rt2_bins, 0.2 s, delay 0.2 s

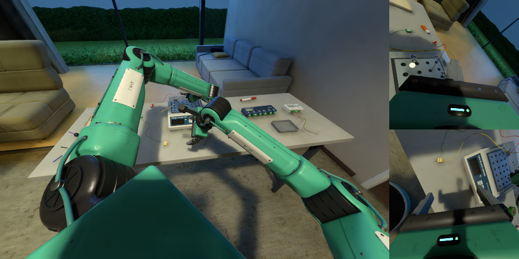R 417 361 123, 6 61 -79, 71 53 47, 110. L 618 627 140, -14 95 -26, 87 25 43, 0. Camera 117 60 513, 54 50 -67, 68 -74 0

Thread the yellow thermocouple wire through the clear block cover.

0 128 128 128 128 128 128 0 129 126 127 129 135 128 255
